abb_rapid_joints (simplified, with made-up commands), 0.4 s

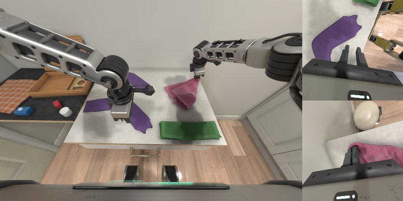R joints 90 24 -119 52 85 -63 128, 635 -290 158, 25 -28 -93, -96 3 -27, 3. L joints 110 29 -117 128 -86 66 3, 309 87 220, 0 0 -100, -100 1 0, 22. Torso joints 378. Base. Head 0 52. Camera 115 0 572, 62 0 -79, 0 -100 0
T_ROB_R: MoveAbsJ [90.4,23.9,-118.6,52.0,85.3,-63.3,128.2], v10, fine, tool0;
T_ROB_R: g_MoveTo 2.6;
T_ROB_L: MoveAbsJ [109.9,29.2,-116.9,127.9,-86.0,66.2,2.9], v10, fine, tool0;
T_ROB_L: g_MoveTo 22.0;
Set_torso [378.4];
Set_base [0.0,0.0,0.0];
Set_head [0.0,52.0];

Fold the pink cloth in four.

T_ROB_R: MoveAbsJ [90.6,24.2,-118.7,52.7,85.0,-63.1,128.7], v10, fine, tool0;
T_ROB_R: g_MoveTo 0.6;
T_ROB_L: MoveAbsJ [109.2,28.9,-116.6,125.9,-85.8,65.6,5.5], v20, fine, tool0;
Set_base [0.1,0.0,0.0];
Set_head [0.0,51.9];
